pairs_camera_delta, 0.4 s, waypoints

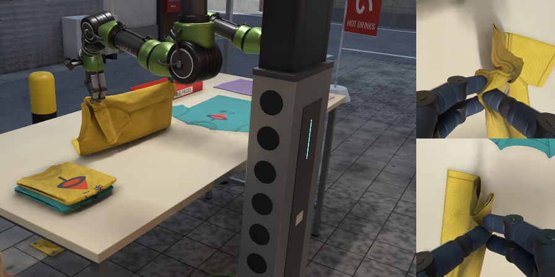R -131 -218 1722, -7 95 31, 96 15 -24, 0, tips 0 -5 142, 12 6 144, -12 6 144. L -343 -123 1442, -1 92 39, -59 -32 74, 0, tips 0 6 143, 12 -7 145, -12 -7 145. Base. Camera 603, 4 -94 -35

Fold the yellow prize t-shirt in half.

R: position x=+24 y=+28 z=-7 rotation rx=+0.0 ry=+0.2 rz=+0.2 thumb thumb_x=+0 thumb_y=+13 thumb_z=-7 index index_x=+0 index_y=-10 index_z=-5 middle middle_x=+0 middle_y=-10 middle_z=-5 | L: position x=+24 y=+29 z=-8 rotation rx=+0.1 ry=-0.1 rz=+0.5 thumb thumb_x=+0 thumb_y=-15 thumb_z=-7 index index_x=+0 index_y=+13 index_z=-6 middle middle_x=+0 middle_y=+13 middle_z=-6
